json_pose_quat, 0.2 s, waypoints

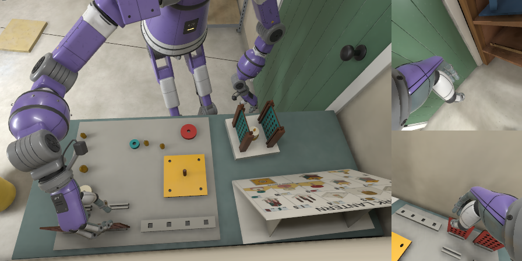R 531 -455 983, 19 37 -91, 94 -34 6, 17, tips 15 30 124, 23 62 125, 6 63 125, -10 40 66. L 168 302 471, -5 -6 -100, -64 -77 8, 40, tips 15 -19 124, 21 -74 125, 4 -74 125, -12 -75 122. Base. Camera 682 -299 1572, -41 22 -89, 43 90 2
{"right": {"position": [0.531, -0.455, 0.983], "rotation": [0.098, -0.796, -0.565, -0.191], "gripper": 0.017, "thumb": [0.015, 0.030, 0.124], "index": [0.023, 0.062, 0.125], "middle": [0.006, 0.063, 0.125], "ring": [-0.010, 0.040, 0.066]}, "left": {"position": [0.168, 0.302, 0.471], "rotation": [0.038, 0.940, -0.339, -0.015], "gripper": 0.040, "thumb": [0.015, -0.019, 0.124], "index": [0.021, -0.074, 0.125], "middle": [0.004, -0.074, 0.125], "ring": [-0.012, -0.075, 0.122]}, "base": [0.000, 0.000, 0.000]}

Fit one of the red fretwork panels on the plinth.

{"right": {"position": [0.536, -0.477, 0.981], "rotation": [0.099, -0.806, -0.551, -0.192], "gripper": 0.018, "middle": [0.007, 0.063, 0.125]}, "left": {"position": [0.169, 0.302, 0.472], "rotation": [0.038, 0.939, -0.343, -0.014], "middle": [0.004, -0.075, 0.125]}, "base": [-0.001, 0.000, -0.001]}
